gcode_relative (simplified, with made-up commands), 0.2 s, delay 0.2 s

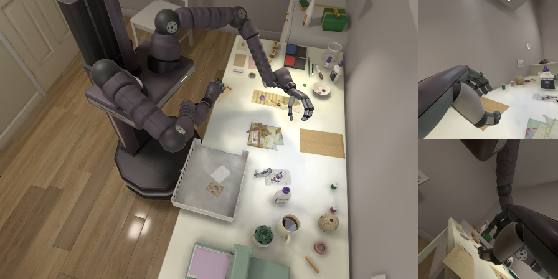R 302 273 71, 6 85 -52, -13 52 84, 16, tips 15 18 139, 15 65 141, 7 35 80, -9 32 70, -22 32 63. L 740 277 91, 42 -68 -60, -78 8 -62, 50, tips 15 -9 140, 21 -75 141, 4 -75 141, -12 -75 136, -28 -77 121. Camera 786 -651 1131, -28 48 -83, 86 52 0

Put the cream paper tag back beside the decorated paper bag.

T1 G91 G1 X-13.4 Y-10.9 Z-23.2 A3.2 B1.8 C0.2 S14.9
T1 M100 (thumb) -0.6 -3.9 0.4
T1 M100 (index) -0.5 5.9 1.4
T1 M100 (middle) -0.5 0.1 2.7
T1 M100 (ring) 0.0 -0.3 1.1
T1 M100 (little) 0.4 0.0 1.6
